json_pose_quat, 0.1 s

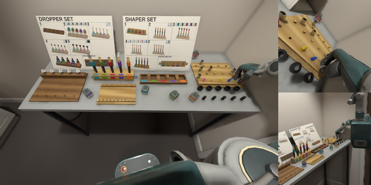R 380 -691 38, -5 -20 -98, 98 -19 -1, 5, tips 15 36 125, 24 57 126, 6 54 126, -10 40 66, -21 39 60. Base. Camera 119 -23 533, 54 -14 -83, -25 -97 0
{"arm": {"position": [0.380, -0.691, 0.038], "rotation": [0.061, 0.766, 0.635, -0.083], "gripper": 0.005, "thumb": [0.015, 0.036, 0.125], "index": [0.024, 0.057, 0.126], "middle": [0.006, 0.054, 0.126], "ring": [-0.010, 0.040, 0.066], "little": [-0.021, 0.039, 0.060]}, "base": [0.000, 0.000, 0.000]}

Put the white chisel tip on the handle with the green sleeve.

{"arm": {"position": [0.378, -0.691, 0.035], "rotation": [0.059, 0.766, 0.635, -0.085], "gripper": 0.000, "thumb": [0.016, 0.045, 0.122], "index": [0.023, 0.052, 0.124], "middle": [0.006, 0.053, 0.124], "ring": [-0.010, 0.040, 0.064], "little": [-0.021, 0.039, 0.058]}}
